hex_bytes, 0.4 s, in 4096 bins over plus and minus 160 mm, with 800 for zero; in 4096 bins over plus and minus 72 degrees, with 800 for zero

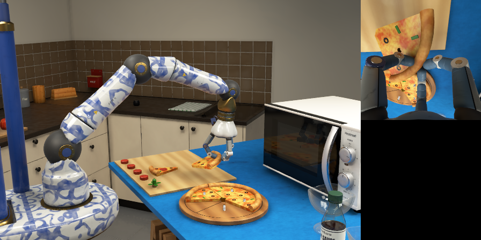R 135 490 1494, -11 99 3, 98 11 -15, 15, tips 0 -21 133, 10 8 131, -10 8 131. Base. Camera 579, 0 22 97, 100 2 0

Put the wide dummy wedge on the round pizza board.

2FD8A47948048C7A8BFF5800800800800800800800800800800800800
